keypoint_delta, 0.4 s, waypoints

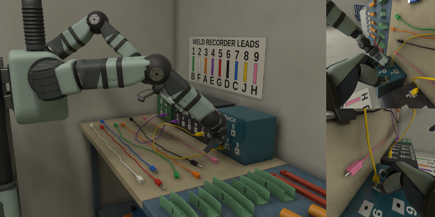R 230 420 1095, 60 74 29, -42 -2 91, 4, tips 13 27 104, 14 48 106, 5 38 54, -8 36 47. L 72 302 1157, 58 76 29, -44 0 90, 13, tips 13 -21 105, 13 -58 105, 5 -37 62, -9 -34 55. Base. Camera 466, 0 24 97, 100 0 0

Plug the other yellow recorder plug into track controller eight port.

R508499502498500504502500496t505538477i508462473m500500500r500501500 L500500500498500504502500496t500500500i500499500m500500500r500500500 B500500500
